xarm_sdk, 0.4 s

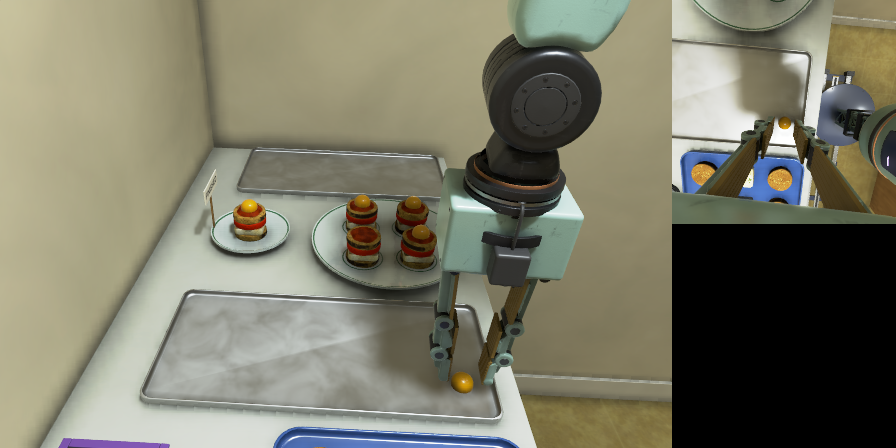R 463 -85 50, 0 0 -100, -100 6 0, 39. Camera 621 340 521, 2 -83 -55, -100 -4 3
arm.set_servo_cartesian([463.4, -84.6, 50.5, 179.9, -0.2, -93.4])
arm.set_gripper_position(190)

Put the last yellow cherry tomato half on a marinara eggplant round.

arm.set_servo_cartesian([460.9, -86.7, 30.9, 180.0, -0.2, -88.9])
